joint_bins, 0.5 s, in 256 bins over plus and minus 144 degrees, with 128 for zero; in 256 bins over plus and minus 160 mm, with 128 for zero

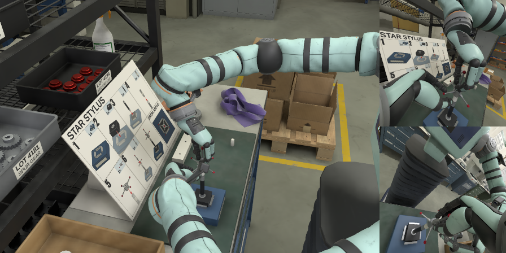R joints 79 25 -64 63 153 -115 -53, 457 -10 1051, 0 -1 -100, -82 57 0, 6, tips 12 28 105, 20 49 106, 6 45 106. L joints 57 50 -65 94 126 -34 23, 468 24 1032, -40 -72 -57, -87 49 0, 7, tips 12 -25 105, 13 -53 106, 5 -37 62. Torso joints 340. Base. Camera 284 649 1649, 24 -77 -59, -96 -28 -2

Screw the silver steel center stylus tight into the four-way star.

123 143 126 157 92 170 174 0 129 136 125 127 124 127 127 125 126 128 128 128 128 128 128 128 23 128 128 128 128 128 128 128 128 128 128 128 128 128
